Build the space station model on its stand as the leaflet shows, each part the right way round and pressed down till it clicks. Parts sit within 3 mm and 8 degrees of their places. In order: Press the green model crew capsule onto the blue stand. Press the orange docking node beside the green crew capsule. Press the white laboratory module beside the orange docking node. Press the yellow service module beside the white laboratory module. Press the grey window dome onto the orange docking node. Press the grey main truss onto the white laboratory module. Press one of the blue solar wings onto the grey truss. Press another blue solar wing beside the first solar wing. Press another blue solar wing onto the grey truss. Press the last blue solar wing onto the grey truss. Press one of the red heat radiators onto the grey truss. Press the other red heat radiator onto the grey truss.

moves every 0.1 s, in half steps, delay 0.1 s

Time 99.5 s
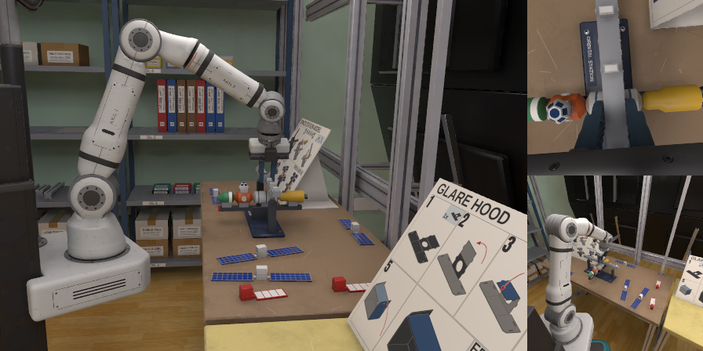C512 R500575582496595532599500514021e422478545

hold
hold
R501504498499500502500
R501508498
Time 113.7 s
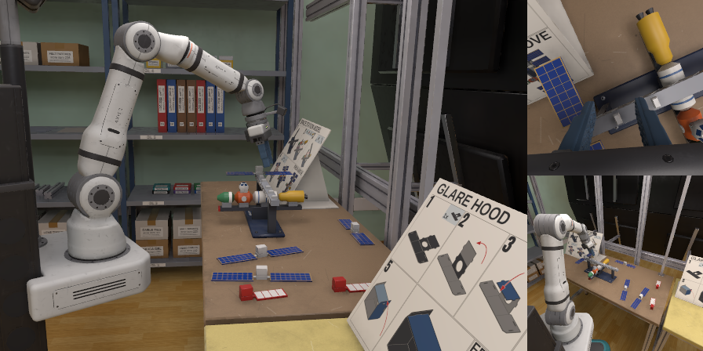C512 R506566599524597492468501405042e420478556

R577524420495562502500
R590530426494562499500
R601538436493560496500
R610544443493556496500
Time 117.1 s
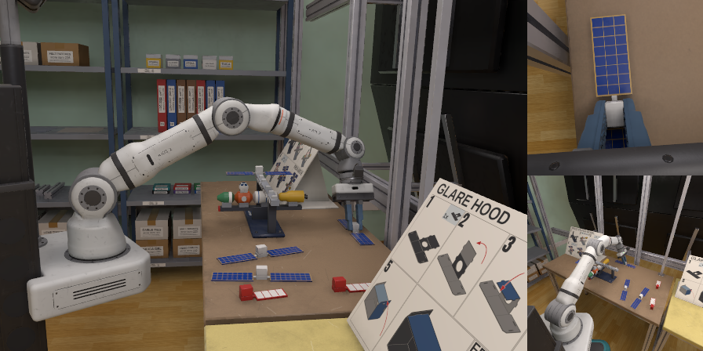C512 R564603559504593462401499488017e475524559

R499442502
R491414505502496501500
R480406513504488502500
R457410528505472503500
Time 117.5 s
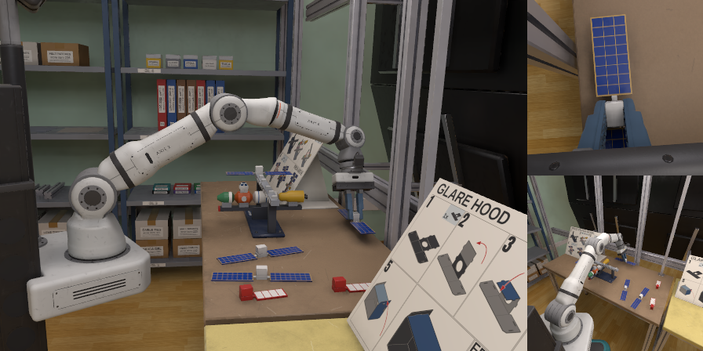C512 R563590560505593463401499486017e471517559

R436424544508456506500
R422438555510446507500
R415450559509442504500
R413458560507440504500
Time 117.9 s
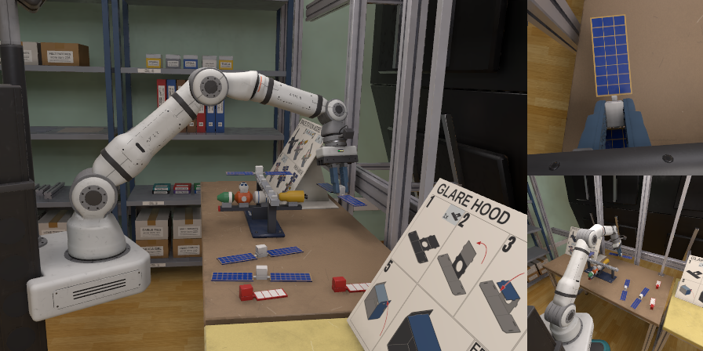C512 R550575570512595472411498454017e453497559

R413462560505440503500
R415470559506442501500
R413476560504442500500
R413482560502440496500
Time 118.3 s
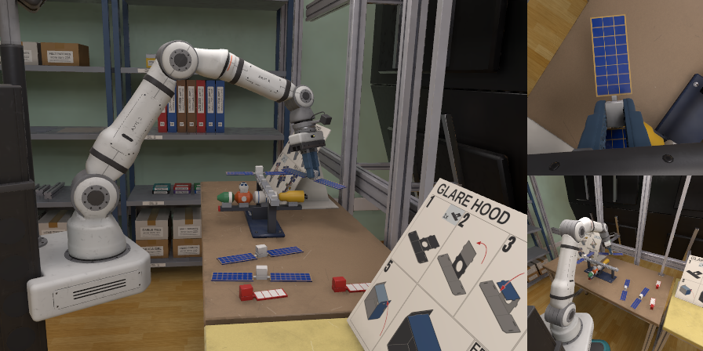C512 R531568582522596484439500421017e434484557

R415490561501440494500
R415496559499442493500
R414500558497442492500
R416504557498444490500
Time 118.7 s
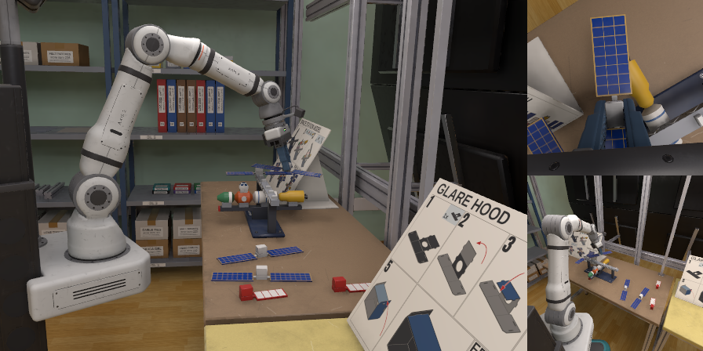C512 R513566595532595495479502402017e418477554

R423506552496450489500
R447516536497464492500
R472526522497480496500
R489522508500492500500
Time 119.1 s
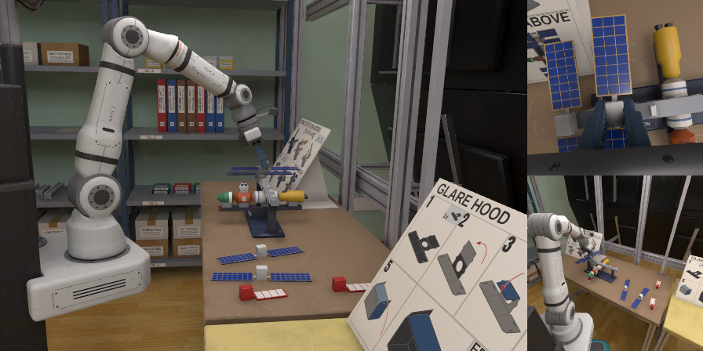C512 R499569604539592504511500401017e410475552

hold
hold
R500498500500500500500
hold
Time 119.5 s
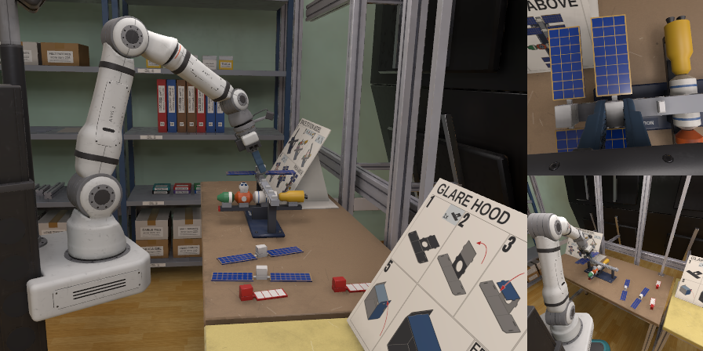C512 R499571605538592505513500401017e410475552

R497504501500498500500
R497508501
R500510500
R503506499
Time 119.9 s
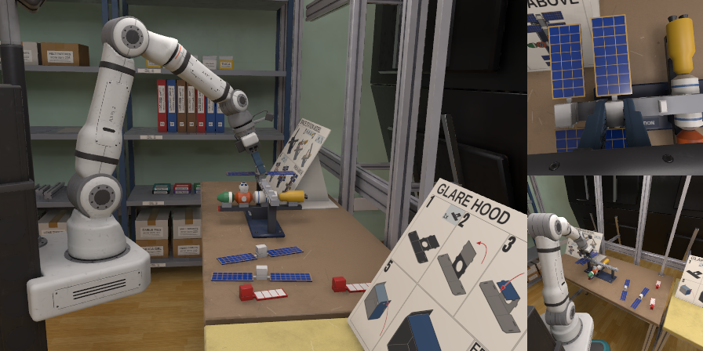C512 R498572605538592505514500401017e410475552

R503504499
R502504501
R500506500
R500508500
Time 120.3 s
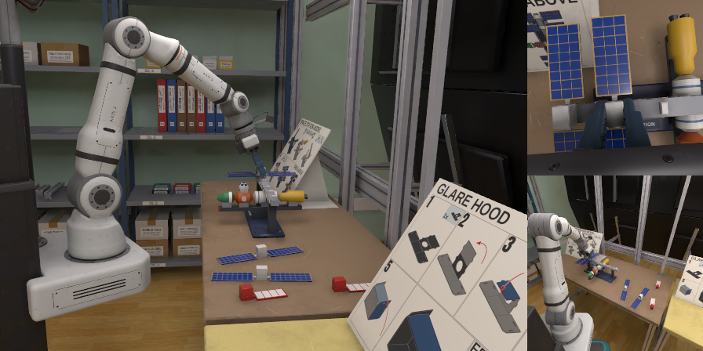C512 R499573605538592505514500401017e411475553

R500512500
R500508500
R500504500
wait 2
R500512500
R500518500
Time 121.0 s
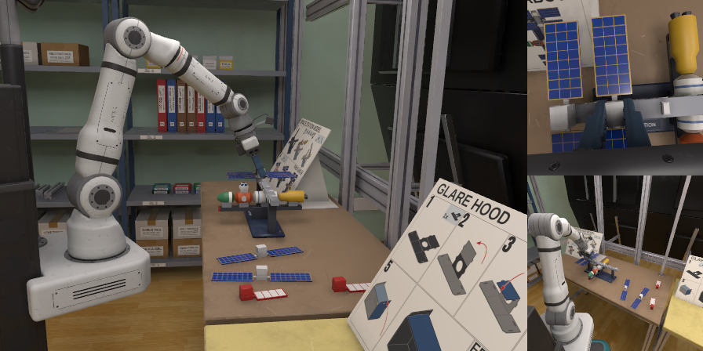C512 R498575605538592505514500401017e411475553

R500522500499500502500
R500526500
R500528500
hold
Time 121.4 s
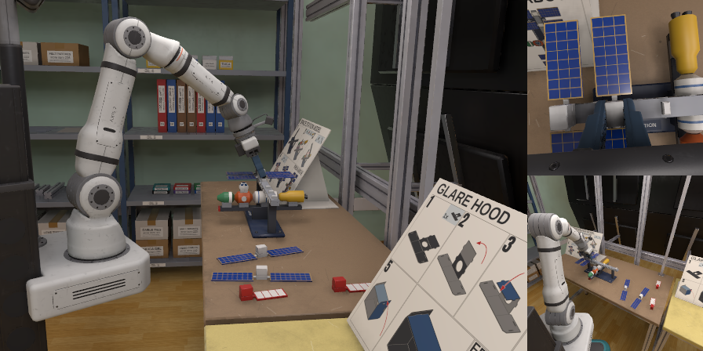C512 R498575605539592506514500401017e412475553

R500520500
R500512500
R500504500
R500498500
R500496500
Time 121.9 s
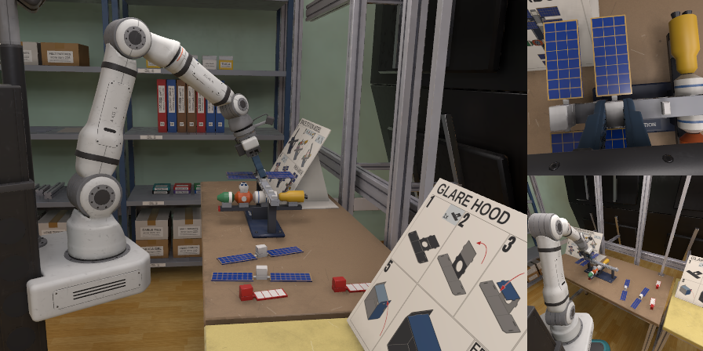C512 R498575605538592505514500401017e411476553

R500494500
hold
hold
R500496500
R500500500500500500517
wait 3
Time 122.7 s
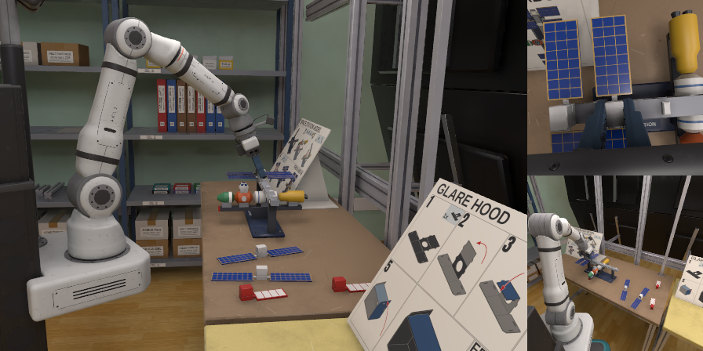C512 R499575605538593505514500401024e412475553

hold
hold
hold
hold
R495474497
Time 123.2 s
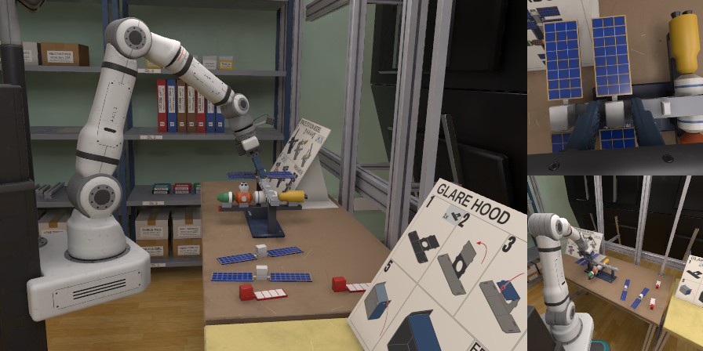C512 R498575605538593505514500401034e412476553

R489446490500500500508
R485434462500498500500
R488444429499494502500
R493470396498492504500
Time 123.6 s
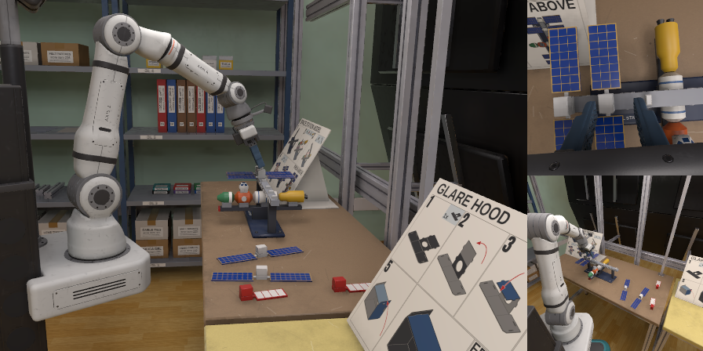C512 R496563597537593506516500401042e403473546

R496496376498490504500
R498512368496490503500
R498518368496490503500
R498526368496488503500
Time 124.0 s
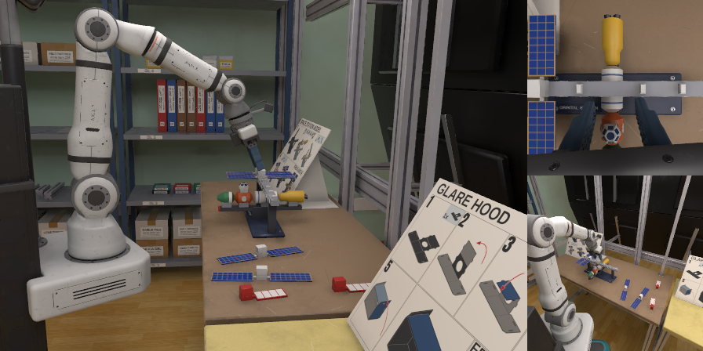C512 R495564571535593508523500403042e395472539

R500534369497488505500
R499542370497490505500
R500548373496492503500
R498554377496490503500
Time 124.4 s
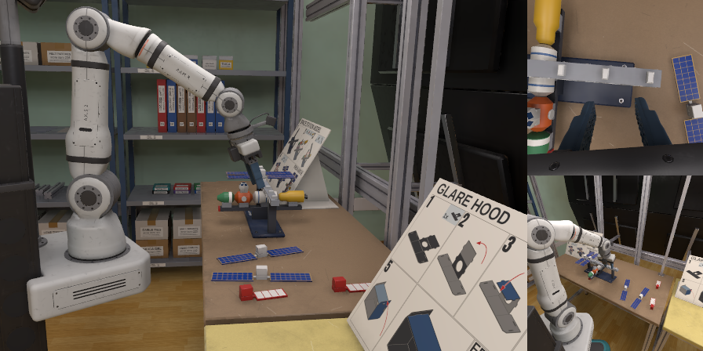C512 R495572544532594511531500405042e395472537

R497560378496490503500
R499562384496492503500
R499558393498492504500
R499546415498494504500
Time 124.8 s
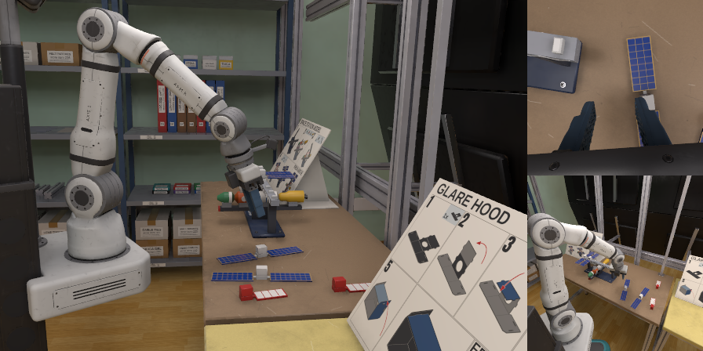C512 R495584521529595512538501408042e406473533

R499532439497496501500
R500516469497498501500
hold
hold
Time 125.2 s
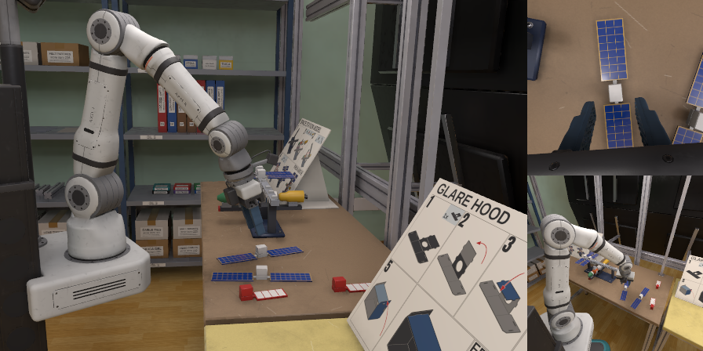C512 R495588512528595512540500408042e410474530

hold
R504522502
R509544504
R513556506
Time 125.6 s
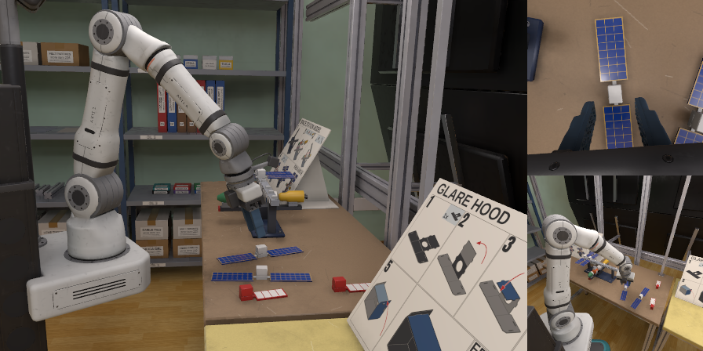C512 R496593513528595512540500408042e414475529

R513552506499498502500
R511544505
R511536505
R505520503
